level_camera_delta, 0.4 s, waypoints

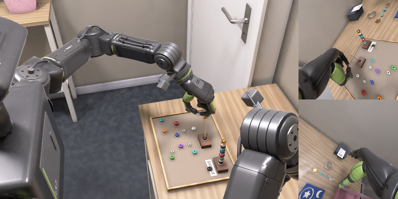R 249 547 338, 0 100 0, 99 0 17, 96, tips 15 -12 123, 21 106 124, 4 106 125, -13 107 122, -28 104 102. L 117 750 739, 0 100 0, -93 0 36, 1, tips 18 -34 106, 18 -57 108, 7 -44 65, -10 -42 58, -22 -41 52. Base. Camera 853, -4 67 74, 100 5 0

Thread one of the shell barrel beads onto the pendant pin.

R500501500500500500500 L517466469500500500499t500498499i500503498m500500501r500500500l500500500 B500500500
